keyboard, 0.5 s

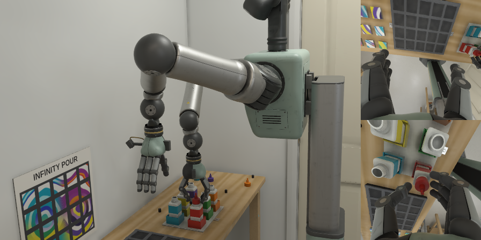R 33 631 1514, 1 100 0, 100 -1 -6, 39, tips 0 -29 145, 23 27 146, 0 28 147, -23 27 146. L -95 450 1243, 0 100 0, 37 0 93, 126, tips 0 76 145, 23 -74 147, 0 -74 147, -23 -74 147. Base. Camera 1575, -1 20 98, 100 4 0

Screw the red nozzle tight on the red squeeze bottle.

R> d1 s1 k1 q63 j1
